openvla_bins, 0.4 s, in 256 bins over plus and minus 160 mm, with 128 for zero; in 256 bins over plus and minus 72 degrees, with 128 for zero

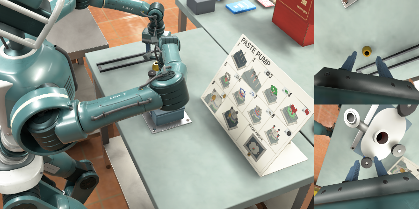R 36 -31 1384, 0 74 67, 39 -62 68, 42. L -3 -204 1674, 1 74 67, -95 -20 23, 57. Base. Camera 1044, 0 -74 -68

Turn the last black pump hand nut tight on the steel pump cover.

128 127 127 128 65 70 96 128 128 128 128 128 128 131 128 128 128
